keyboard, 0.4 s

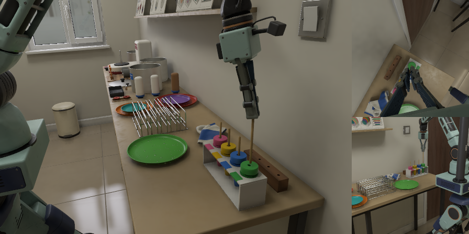R 166 210 557, 19 98 -10, -48 1 -88, 5. Base. Camera 466, -2 37 93, 100 5 0

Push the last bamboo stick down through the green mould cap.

> d1 f34 x5
